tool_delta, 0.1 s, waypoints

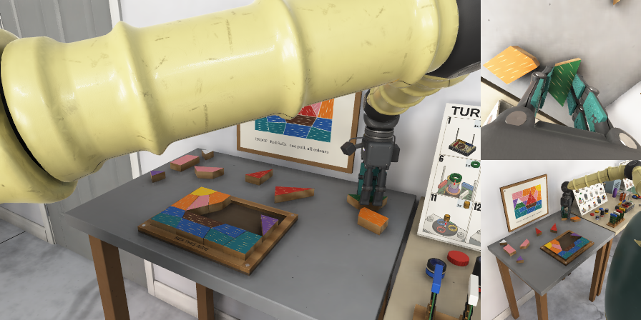R 318 418 795, 0 100 1, 16 -1 99, 36. Base. Camera 455, 0 38 93, 100 1 0

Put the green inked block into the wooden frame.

R500500488501500500494 B501500500
